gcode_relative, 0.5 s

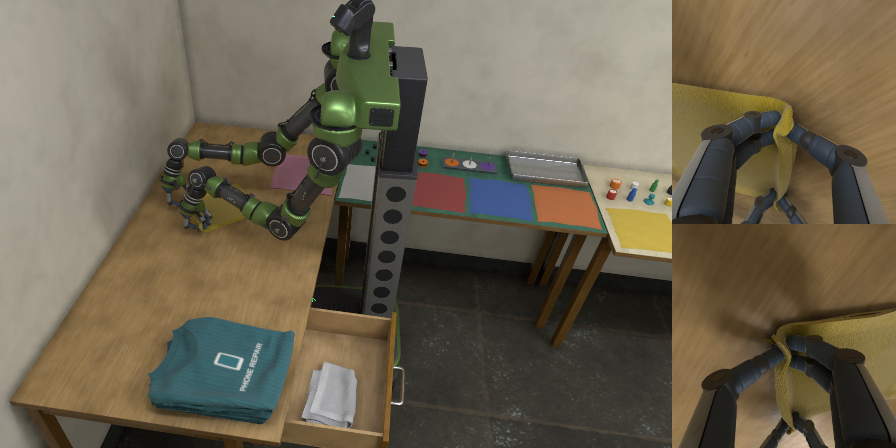R 669 -125 778, -23 -2 -97, -76 -61 20, 1, tips 0 -8 140, 12 10 143, -12 10 143. L 577 -4 778, -9 -22 -97, 79 58 -20, 4, tips 0 9 140, 12 -12 143, -12 -12 143. Base. Camera 55 1484 2113, 1 -76 -65, -100 -5 5

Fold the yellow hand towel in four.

T1 G91 G1 X-2.4 Y-2.1 Z-0.7 A-1.3 B1.8 C0.3 S0.0
T1 M100 (thumb) 0.0 3.9 -1.3
T1 M100 (index) 0.0 -3.0 -1.2
T1 M100 (middle) 0.0 -3.5 -0.7
T2 G91 G1 X-2.6 Y-2.2 Z-0.8 A-1.5 B1.4 C-0.3 S0.0
T2 M100 (thumb) 0.0 -6.5 -2.8
T2 M100 (index) 0.0 7.5 -2.3
T2 M100 (middle) 0.0 6.8 -2.1
